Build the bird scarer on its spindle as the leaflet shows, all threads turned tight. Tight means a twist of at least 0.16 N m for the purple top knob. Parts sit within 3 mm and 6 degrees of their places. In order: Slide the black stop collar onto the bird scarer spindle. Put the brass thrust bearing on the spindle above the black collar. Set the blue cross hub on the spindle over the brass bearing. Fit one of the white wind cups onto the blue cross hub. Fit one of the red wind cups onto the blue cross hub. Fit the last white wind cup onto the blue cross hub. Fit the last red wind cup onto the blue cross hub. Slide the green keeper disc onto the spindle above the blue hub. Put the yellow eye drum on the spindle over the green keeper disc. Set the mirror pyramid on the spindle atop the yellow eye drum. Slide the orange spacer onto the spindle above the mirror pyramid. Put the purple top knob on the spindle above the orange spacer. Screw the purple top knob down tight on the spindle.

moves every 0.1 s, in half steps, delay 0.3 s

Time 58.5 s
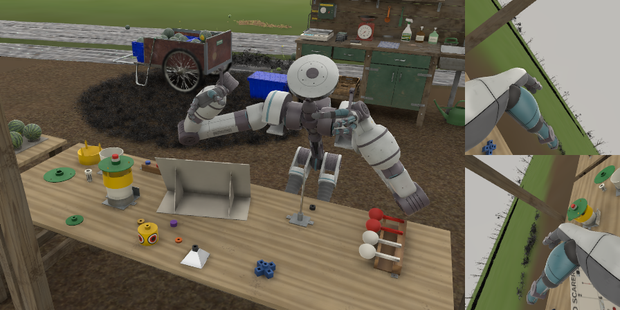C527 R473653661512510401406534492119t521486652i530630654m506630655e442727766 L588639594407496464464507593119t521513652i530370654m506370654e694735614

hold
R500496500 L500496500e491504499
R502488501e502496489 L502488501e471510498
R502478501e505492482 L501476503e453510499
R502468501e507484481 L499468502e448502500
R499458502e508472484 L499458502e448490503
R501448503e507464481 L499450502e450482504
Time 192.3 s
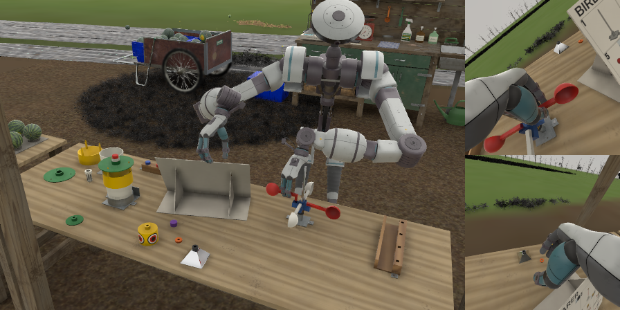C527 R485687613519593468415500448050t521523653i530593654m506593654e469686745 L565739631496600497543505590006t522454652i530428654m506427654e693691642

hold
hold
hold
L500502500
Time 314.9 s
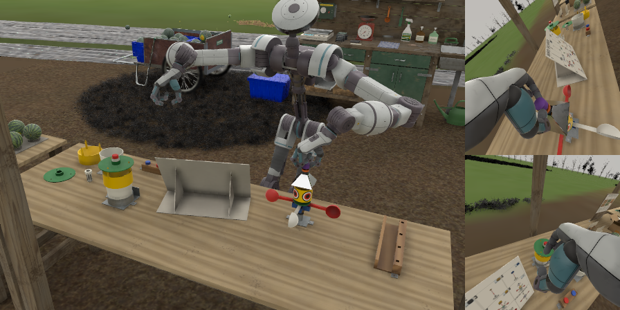C527 R427659686511593464405500469020t524530633i525587635m508554593e427638823 L580703623499600500599501514013t524465633i526420635m509444578e700663685

L498500503500614500500e384522448
L498500503498618499500
L500498504498606499500e399488457
L500496504499582497500e430468465
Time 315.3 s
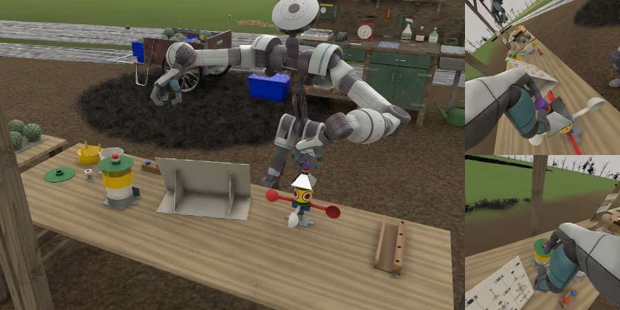C527 R427659686511593465405500469020t524530633i525587635m508554593e427638823 L580703623499600501585501447013t524465633i526420635m509444578e684671677

L501496503499552497500e462462478
L503496502499524497500
hold
hold
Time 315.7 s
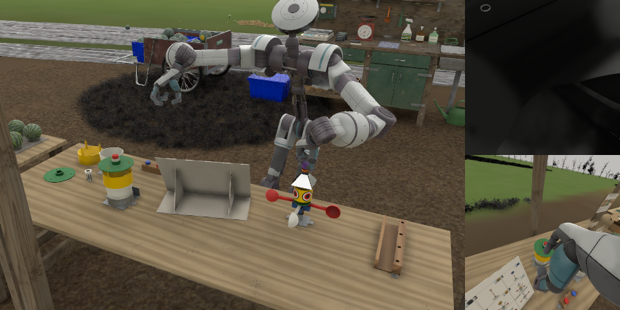C527 R427659686512593465405500469020t524530633i525587635m508554593e427638823 L579703624499600501533501406013t524465633i526420635m509444578e665670669

hold
L502496501
L502494501e507488497
Le507486497
hold
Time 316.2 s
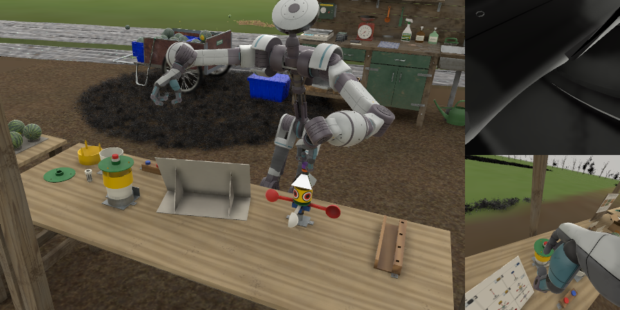C527 R427659686512593465405500469020t524530633i525587635m508554593e427638823 L579703624500600501527501404013t524466633i526420636m509444578e662667668

hold
hold
L502498501
hold
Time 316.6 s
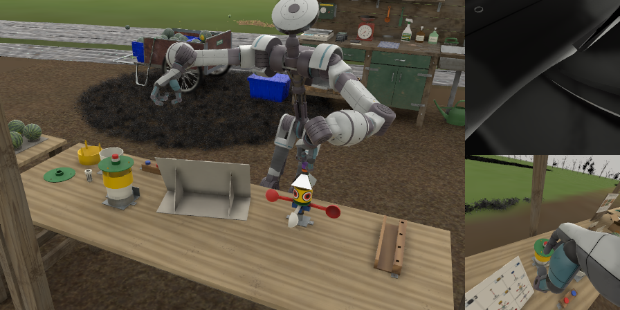C527 R427659686512593464405500469020t524530633i525587635m508554593e427638823 L579703624500600501528501404014t524466634i526420636m509444578e663665667

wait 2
L500496500t502495498i501506497
L500494500500494500500t501498499i501503499e509490501
L500494500500476500500t499500500i500499500e526486504
L502494501500452500500t500501500
L503496499500422500500t500501500
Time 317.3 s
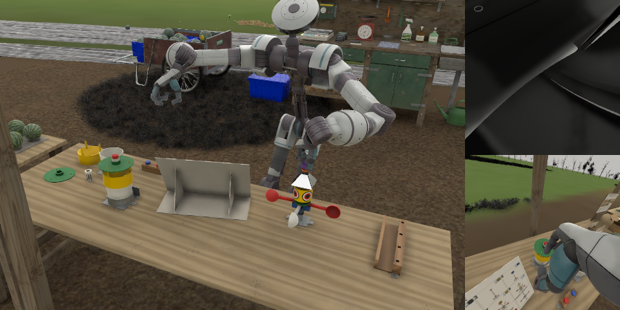C527 R427659686512593465405500469020t524530633i525587635m508554593e427638823 L579703624500600501528501404014t525466634i526420636m509444578e663665667

L504498498500398500500i500500499
L506498499500384500500t500502499i499498499e620478550
L506498499499384502500t500504500i499496500
L504496498498392503500t500505500
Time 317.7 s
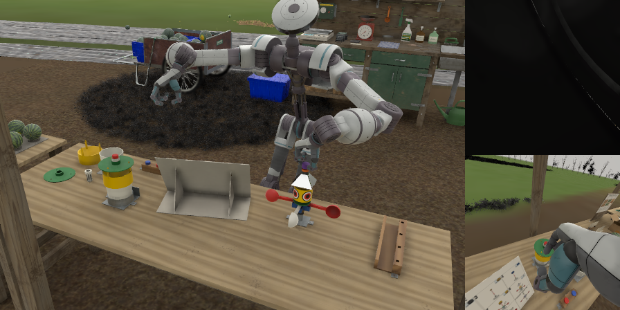C527 R427659686512593464405500469020t524530633i525587635m508554593e427638823 L579702623501600501563500423016t524467634i526418636m509444578e672664670

L503500499498402503500t500502500m500500501
L502500501498410503500t500499500i500499500m500501506
L502500501499418502500m500501507
L502500501499424502500m500500507
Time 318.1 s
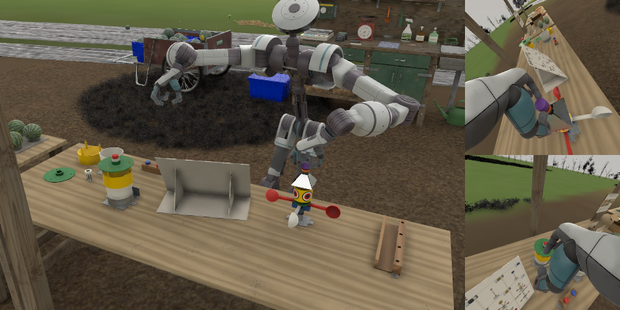C527 R427659686512593464405500469020t524530633i525587635m508554593e427638823 L580702623501600501599499490022t524472634i525414636m509444578e693659679

L502500501499424502500t500499499m500500507
L502500501499422502500m500500507e512484507
L502500501497422501500i500501500m500501506
L501498503498420499500
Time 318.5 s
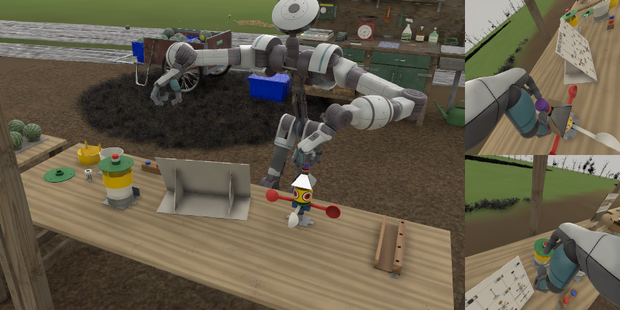C527 R427659686512593464405500469020t524530633i525587635m508554593e427638823 L580702623501600501589499546021t524470634i525414636m509445586e703654685

L500502504499412497500e469516478
L501502503499404497500
L499500502498396496500
L499500502498390496500
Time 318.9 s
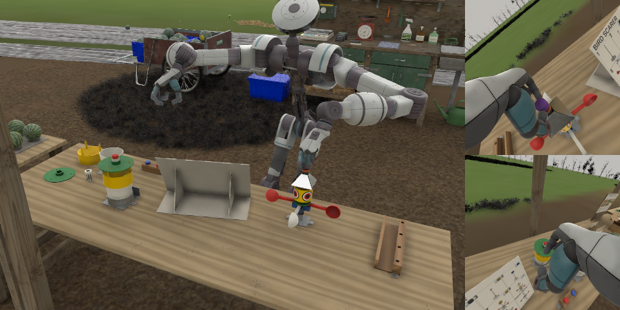C527 R427659686512593465405500469020t524530633i525587635m508554593e427638823 L581702623499600502551499586019t524470633i525415636m509446593e704652685

L498498503499404494500e407540453
L498500503499428494500
L499498502499458494500
hold
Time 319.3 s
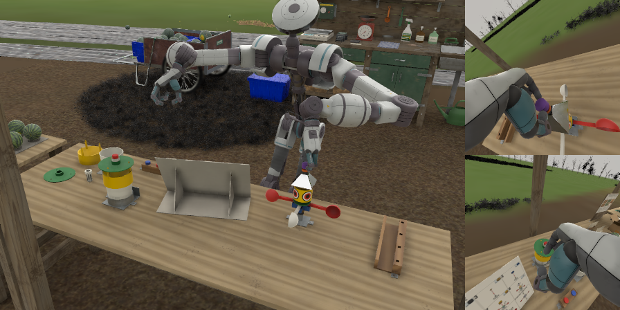C527 R427659686511593464405500469020t524530633i525587635m508554593e427638823 L581702624498600501480499598019t524470633i525415636m509446593e691659678

hold
hold
L500506500t500499500i500502499
L498508499500502500500t501495500i501505499
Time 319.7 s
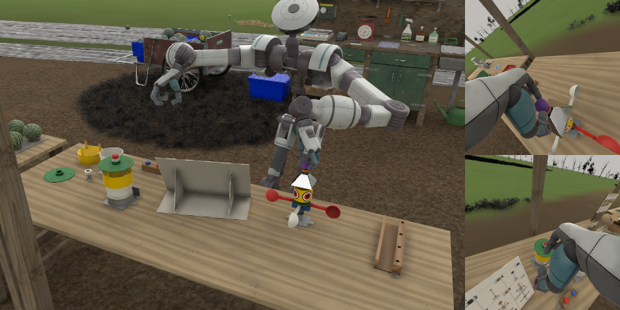C527 R427659686512593464405500469020t524530633i525587635m508554593e427638823 L581702624499600500456499590019t524470633i525415636m509446593e681663673

L498508499i501505500
L500502500500506500500t500498500i500505500
L500500500500524500500t500501500i499500500
L501502498502546501500t500499499i500502499m500500499
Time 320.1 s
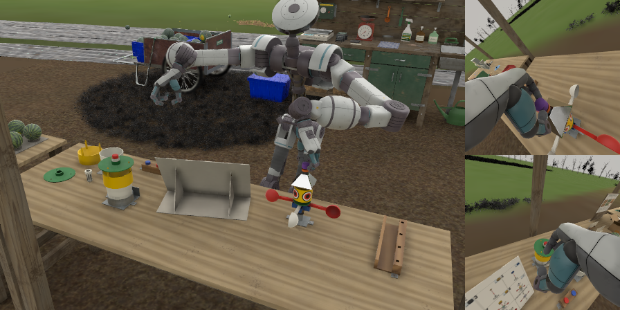C527 R427659686512593464405500469020t524530633i525587635m508554593e427638823 L581703624500600500457500590015t524468633i526418635m509446593e681664673

L501502498501576503500t501496499i501505498m500501496
L501500498501598503500t500494498i501506497e594452546
L501498498500604504500m500500496
L499498497500600504500t500494498i501507498m500500496
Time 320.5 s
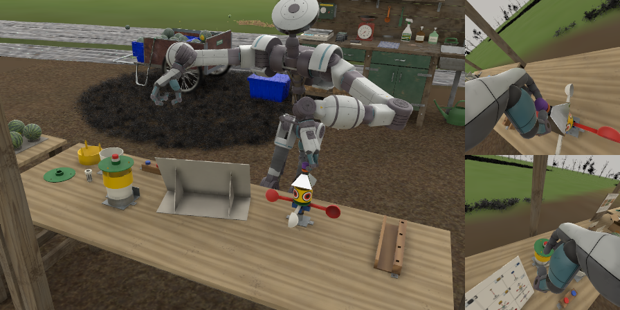C527 R427659686512593464405500469020t524530633i525587635m508554593e427638823 L581703624500600501478499598015t524467633i526419635m509446592e685662675

L499498497500592504500m500500496e551464532
L499498497500584504500m500500496
L499498497501578506500m500500496
L499498497501576506500
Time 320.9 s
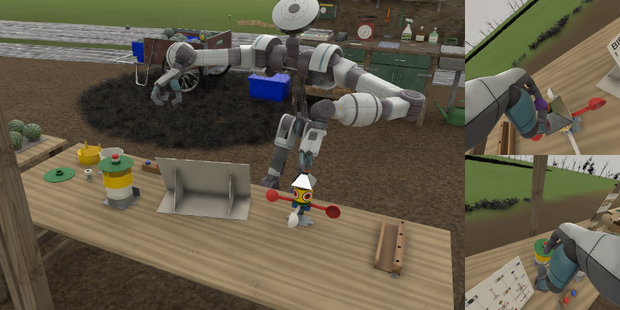C527 R427659686512593464405500469020t524530633i525587635m508554593e427638823 L581703623502600500547499588012t524466633i526420635m509446587e701654683

L497498498502576504500m500500496
L497498498501576503500
L497498498501576503500
L497498498501580503500m500498498e459516472
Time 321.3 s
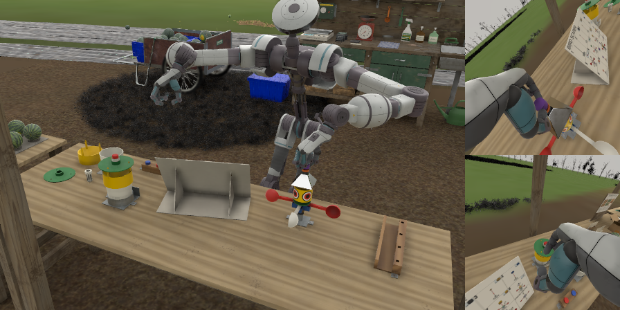C527 R427659686512593464405500469020t524530633i525587635m508554593e427638823 L580703623500600500587500550012t524466633i526419635m509446582e705651686

L497498501502586501500
L497498501502594501500e425520455
L496500502503606499500
L496498502501614498500
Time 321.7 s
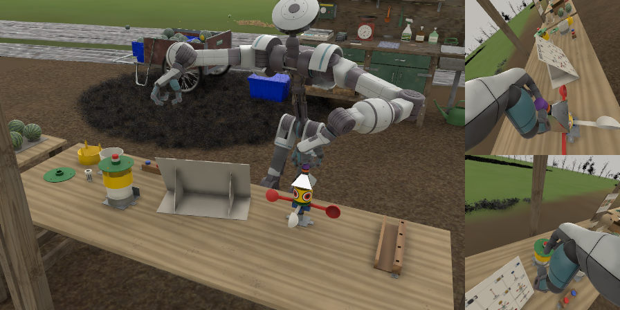C527 R427659686511593464405500469020t524530633i525587635m508554593e427638823 L580703623499600499600501497013t525465633i526419635m509445579e700654682

L495500504501618498500e378520446
L496498502501604498500
L498498503501582498500
L500498504501552498500
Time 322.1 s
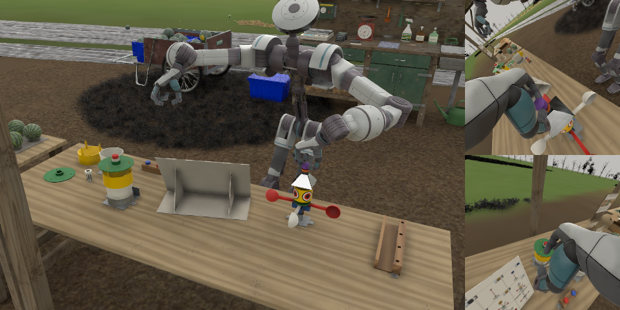C527 R427659686511593465405500469020t524530633i525587635m508554593e427638823 L579704623499600500571501430013t524465633i526419636m509444578e683659673

L499498502
L499498502500506496500
hold
Lt500495499
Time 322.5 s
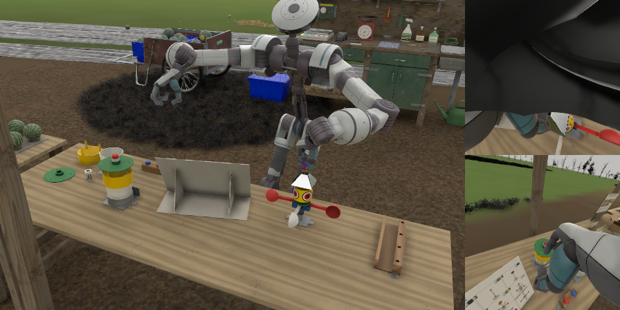C527 R427659686511593465405500469020t524530633i525587635m508554593e427638823 L579704624498600501529501404013t525465633i526420635m509444578e666660667

L500498500500500500500t500498499i501504498
L500498500500498500500t500500499i500500501
L500498500500484500500t500501500i500499500
L500500500500464500500
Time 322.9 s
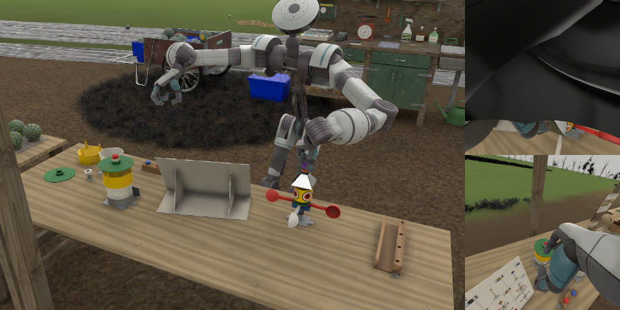C527 R427659686511593464405500469020t524530633i525587635m508554593e427638823 L579703624500600501528501404013t525466633i526420635m509444578e665660667

L501500498500436500500t500501500i500499499e563492521
L504500498500408500500t500502500i500498500
L507498497500388500500t500504500i499497500
L508498498500382500500
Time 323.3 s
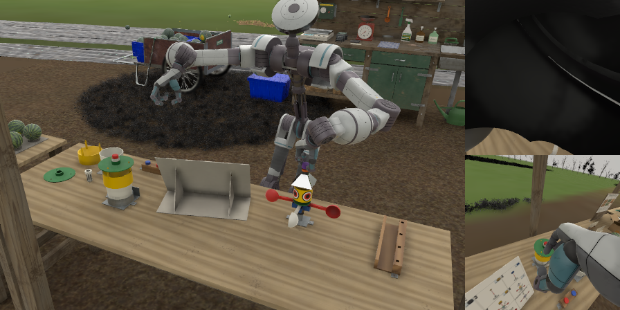C527 R427659686512593464405500469020t524530633i525587635m508554593e427638823 L579704623500600501544501410015t524467633i526418636m509444578e668661668

L506498499499390502500m500500501e606466553
L503498499499402502500t500499500i500498500m500501506
L502498501498410503500m500502509
L502500501498416503500m500502509
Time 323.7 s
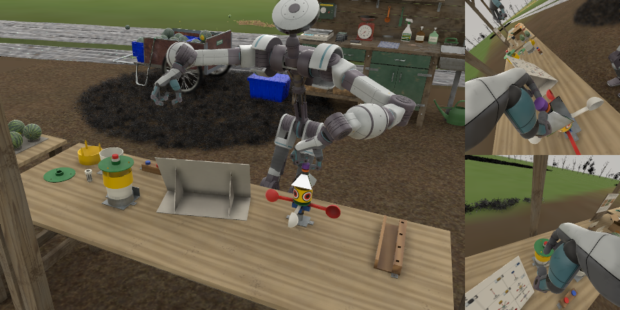C527 R427659686512593464405500469020t524530633i525587635m508554593e427638823 L580703623502600501594499466020t524471633i525416636m509444579e687658675

L503500499499422502500m500500507
L504500500499424502500m500499505
L503500502499424502500m500499504
L503500502497424501500
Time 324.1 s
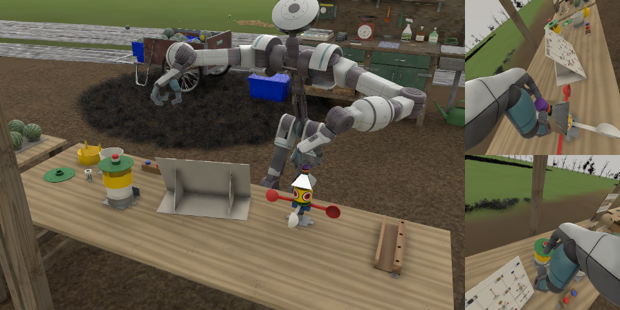C527 R427659686512593464405500469020t524530633i525587635m508554593e427638823 L580703623501600501596499527019t524470633i525414636m509446588e701651683

L501500503498426499500
L499500502498420499500
L500500500499412497500
L502502501499404497500
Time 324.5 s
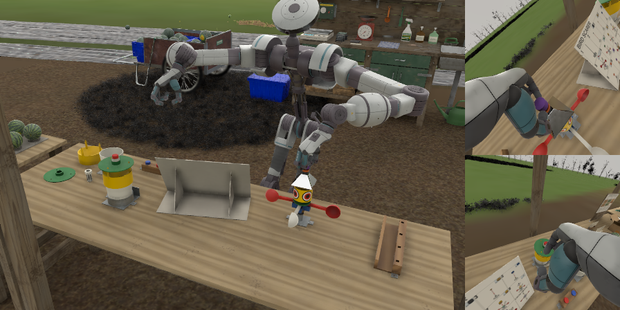C527 R427659686512593464405500469020t524530633i525587635m508554593e427638823 L581703623500600501569500572020t524470633i525414636m509445593e705650686

L501502503499396497500e423536454
L500500504499394494500
L498498503499410494500
L497498501499436494500
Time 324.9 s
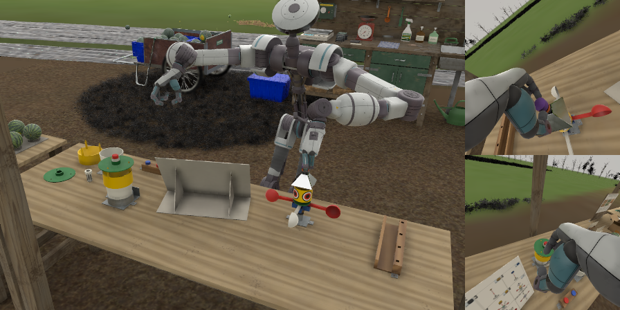C527 R427659686511593464405500469020t524530633i525587635m508554593e427638823 L581703623498600501513499599020t524470633i525414636m509445593e699654682

L500500500500468496500
hold
L503498502499498497500
L502500501
